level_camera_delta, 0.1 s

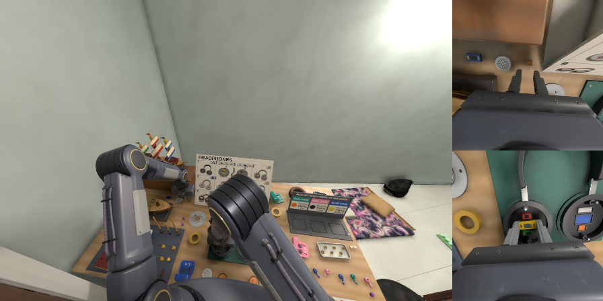R -18 779 272, 2 99 14, 99 0 -13, 35. L -221 756 498, 2 100 8, 99 0 -14, 24. Base. Camera 808, 0 63 78, 100 0 0

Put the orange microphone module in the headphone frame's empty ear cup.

R500502500500500500496 L500514506500500500500 B500500500
